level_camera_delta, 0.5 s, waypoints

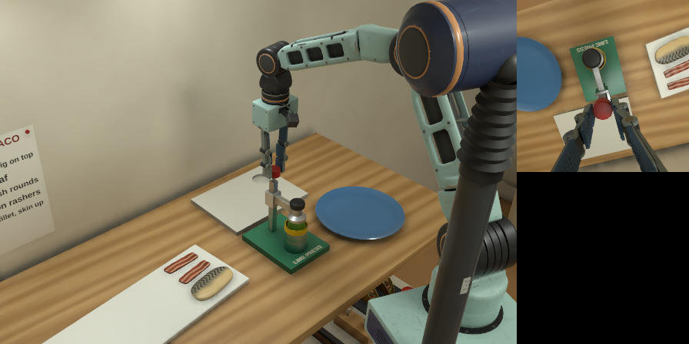R 47 807 1273, 1 100 0, -74 1 -67, 30. Base. Camera 1025, 1 54 84, 100 -1 0

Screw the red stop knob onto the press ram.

R500509500500500501492
